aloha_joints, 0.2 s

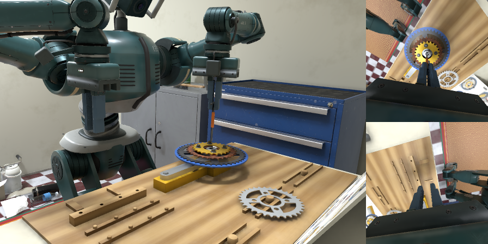R joints 140 72 -125 121 -71 94 136, 354 -317 168, 0 0 -100, -100 1 0, 19. L joints 114 15 -97 94 113 -87 12, 412 -2 181, 1 -1 -100, 91 41 0, 4. Torso joints 323. Base. Camera 875 -647 321, -64 73 -23, 75 67 4
[1.995, 0.263, -1.690, 1.648, 1.976, -1.523, 0.207, 0.04, 2.452, 1.250, -2.187, 2.117, -1.237, 1.636, 2.374, 0.17, 0.323, 0.000, 0.000, 0.000]

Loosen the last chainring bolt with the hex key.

[1.950, 0.277, -1.638, 1.647, 1.925, -1.572, -0.293, 0.00, 2.453, 1.249, -2.186, 2.116, -1.236, 1.638, 2.374, 0.17, 0.323, 0.000, 0.000, 0.000]
